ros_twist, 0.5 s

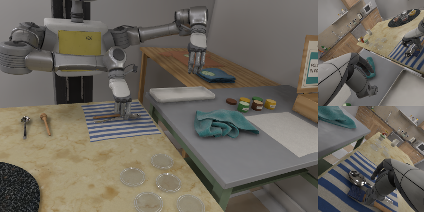R 646 45 779, 0 0 -100, 99 -11 0, 17, tips 16 27 123, 18 75 124, 6 47 80, -11 43 71. L 640 345 964, 0 -1 -100, -90 44 -1, 39, tips 14 -23 134, 25 -78 136, 6 -78 135, -11 -80 131. Base. Camera 1417 -284 1245, -76 48 -44, 48 87 13

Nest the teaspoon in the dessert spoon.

right_twist: {linear: {x: -0.002, y: -0.012, z: 0.054}, angular: {x: 0.00, y: 0.00, z: 0.03}}
right_gripper: {position: 0.017}
right_thumb: {thumb_x: 0.000, thumb_y: 0.000, thumb_z: 0.000}
right_index: {index_x: 0.000, index_y: 0.000, index_z: 0.000}
right_middle: {middle_x: 0.000, middle_y: 0.000, middle_z: 0.000}
right_ring: {ring_x: 0.000, ring_y: 0.000, ring_z: 0.000}
left_twist: {linear: {x: 0.000, y: 0.000, z: 0.000}, angular: {x: 0.00, y: 0.00, z: 0.00}}
left_gripper: {position: 0.039}
left_thumb: {thumb_x: 0.000, thumb_y: 0.000, thumb_z: 0.000}
left_index: {index_x: 0.000, index_y: 0.000, index_z: 0.000}
left_middle: {middle_x: 0.000, middle_y: 0.000, middle_z: 0.000}
left_ring: {ring_x: 0.000, ring_y: 0.000, ring_z: 0.000}
cmd_vel: {linear: {x: 0.000, y: 0.000}, angular: {z: 0.000}}
